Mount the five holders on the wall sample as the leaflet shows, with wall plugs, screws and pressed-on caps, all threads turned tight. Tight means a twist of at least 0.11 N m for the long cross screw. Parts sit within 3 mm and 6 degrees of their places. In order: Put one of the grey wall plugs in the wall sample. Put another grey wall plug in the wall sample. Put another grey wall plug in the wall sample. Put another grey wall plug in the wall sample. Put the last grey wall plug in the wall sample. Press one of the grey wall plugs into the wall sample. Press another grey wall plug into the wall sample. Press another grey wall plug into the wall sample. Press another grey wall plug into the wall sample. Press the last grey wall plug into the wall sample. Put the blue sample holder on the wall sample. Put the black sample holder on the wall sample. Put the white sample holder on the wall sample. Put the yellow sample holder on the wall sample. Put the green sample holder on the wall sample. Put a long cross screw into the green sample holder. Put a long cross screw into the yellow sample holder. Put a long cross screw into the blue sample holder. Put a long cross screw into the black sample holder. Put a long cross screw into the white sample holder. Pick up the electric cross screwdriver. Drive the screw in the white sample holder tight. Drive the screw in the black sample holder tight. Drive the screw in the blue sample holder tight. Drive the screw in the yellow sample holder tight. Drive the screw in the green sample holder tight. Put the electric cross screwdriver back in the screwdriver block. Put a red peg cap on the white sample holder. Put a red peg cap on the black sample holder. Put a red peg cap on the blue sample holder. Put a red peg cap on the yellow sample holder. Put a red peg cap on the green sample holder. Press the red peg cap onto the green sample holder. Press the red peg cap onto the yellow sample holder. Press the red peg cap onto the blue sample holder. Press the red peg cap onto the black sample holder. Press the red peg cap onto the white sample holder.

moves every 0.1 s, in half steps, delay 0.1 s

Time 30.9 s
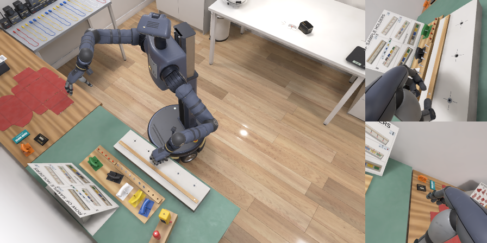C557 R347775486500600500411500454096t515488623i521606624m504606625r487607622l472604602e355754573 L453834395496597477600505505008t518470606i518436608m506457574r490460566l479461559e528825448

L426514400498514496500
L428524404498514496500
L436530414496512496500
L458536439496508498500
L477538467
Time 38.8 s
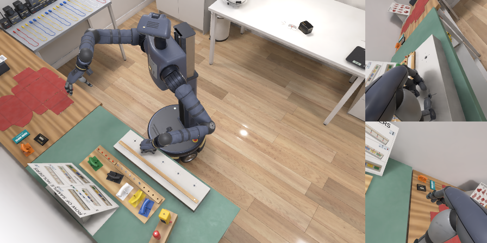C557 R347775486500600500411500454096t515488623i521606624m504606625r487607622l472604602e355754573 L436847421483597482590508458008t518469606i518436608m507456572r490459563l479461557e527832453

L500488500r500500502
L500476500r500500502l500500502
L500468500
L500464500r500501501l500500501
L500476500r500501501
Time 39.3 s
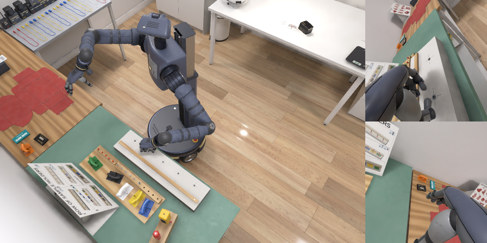C557 R347775486500600500411500454096t515488623i521606624m504606625r487607622l472604602e355754573 L436841421483597482590508458008t518469606i518436608m507456574r490459565l479461560e526830450

hold
hold
R500490510
R499484526500496500500
R500498562500490500500
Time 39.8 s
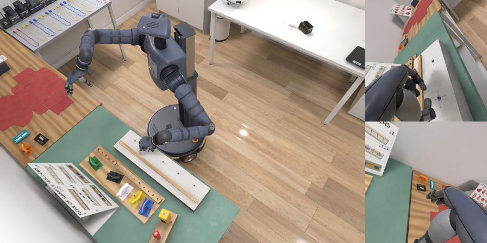C557 R347774488500600500411500454096t515488623i521606624m504606625r487607622l472604602e354754575 L436839421483597482590508458008t518469606i518436608m507456574r490460566l479461560e526829450

R500516596500484500500
R499524612500480500500
R499528610500480500500
R500530576500486498500
R501530540
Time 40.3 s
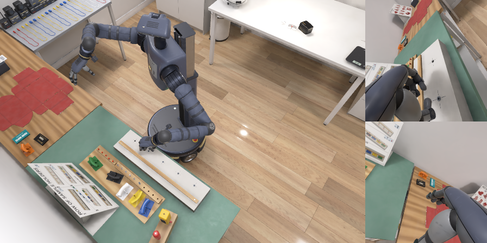C557 R347780514500600499420499440096t515488623i521606624m504606625r487607622l472604602e349762602 L436839422483597482590508458008t518469606i518436608m507456574r490460566l479461560e526829450

R502520514502498498500
hold
hold
hold
hold
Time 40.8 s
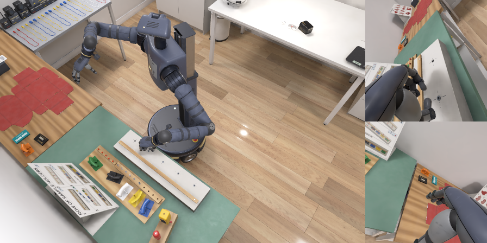C557 R347783516500600500420500439096t515488623i521606624m504606625r487607622l472604602e349764605 L436839421483597482590508458008t518469606i518436608m507456574r490460566l479461560e526829450

R500496500 L500496500e504492498
R500488500e500492500 L500488500e504484498
R500480500e500484500 L500480500e500480500
R500474502e500474500 L500472500e500474502
R500468502e500466502 L500466502e500466502
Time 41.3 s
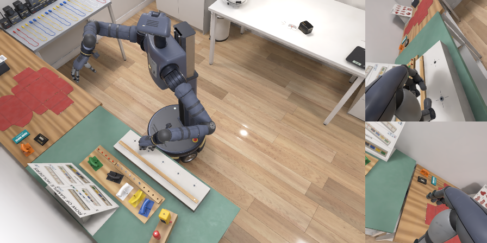C557 R347778516500600500421500439096t515488623i521606624m504606625r487607622l472604602e349760605 L436835421483597482590508458008t518469606i518436608m507456574r490460566l479461560e527825449

R500460500e500460500 L500460502e500460500
R500454500e500456498 L500454500e500458498
R500446500e500452498 L500448500e500454494
R500452500e500456500 L500454500e500456498
R500458500e500458500 L500458500e500458500
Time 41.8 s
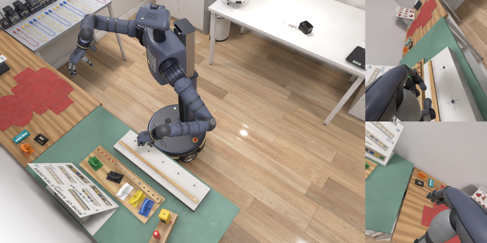C557 R347765516500600500421500439096t515488623i521606624m504606625r487607622l472604602e349748604 L436821421483597482590508458008t518469606i518436608m507456574r490460566l479461560e527813449

R500458500e500458500 L500456500e500458500
R500456500e500458500 L500454500e500458500
R500458500e500458500 L500456500e500458500
R500458502e500458502 L500458500e500458500
R500460502e500460502 L500460500e502458502
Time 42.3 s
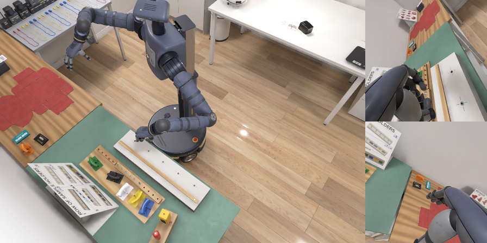C557 R347754516500600500420500439096t515488623i521606624m504606625r487607622l472604602e349736604 L436810421483597482590508458008t518469606i518436608m507456574r490460566l479461560e526801449

R500458500e500458500 L500460500e502458502
R500456500e500456500 L500458500e500458500
R500458500e500458500 L500458500e500458500
R500458500e500458500 L500456500e500458500
R500456500e500458500 L500456500e500458500
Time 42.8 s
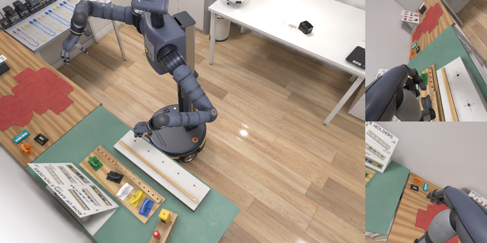C557 R347742516500600500420500439096t515488623i521606624m504606625r487607622l472604602e349724604 L436799421483597482590508458008t518469606i518436608m507456574r490460566l479461560e526789449

R500458500e500458500 L500458500e500458500
R500458500e500458500 L500458500e502458500
R500460502e500460502 L500460500e502460502
R502460502e500460502 L500458500e500460502
R500458500e500458500 L500458502e500458502
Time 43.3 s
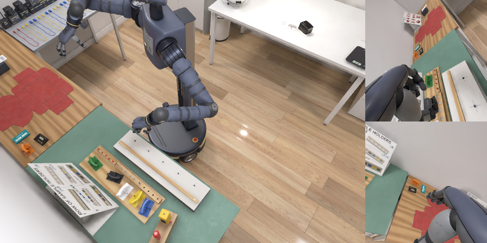C557 R347730516500600500420500439096t515488623i521606624m504606625r487607622l472604602e349713604 L436787421483597482590508458008t518469606i518436608m507456574r490460566l479461560e526778449

R500454500e500456500 L500456502e502456500
R500456500e500456500 L500456500e502458500
R500460500e500458500 L500458500e500458500
R500460500e500460500 L500460500e500458502
R500458500e500458500 L500458500e502458500
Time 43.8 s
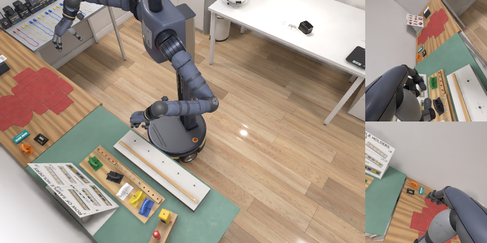C557 R347719516500600500420500439096t515488623i521606624m504606625r487607622l472604602e349701604 L436775421483597482590508458008t518469606i518436608m507456574r490460566l479461560e526766449

R500458500e500458500 L500458500e500460500
R500458500e500458500 L502458500e500460500
R500460500e500460502 L500460500e500460500
R500462500e500462502 L500462500e502460502
R500468502e500464502 L500466500e502462504
